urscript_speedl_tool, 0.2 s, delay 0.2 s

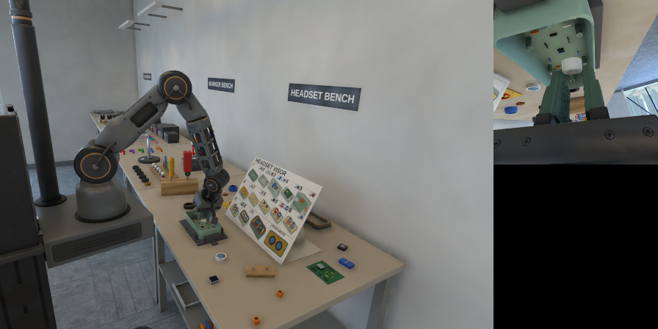R -145 515 1018, -31 88 36, -85 -9 -52, 19. Base. Camera 610, 1 29 96, 100 -5 0

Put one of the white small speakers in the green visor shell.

speedl(in_tool([0.014, 0.000, 0.028, 0.00, 0.00, 0.00]), a=5)
rq_move(209)
set_base([0.000, 0.000, 0.00])
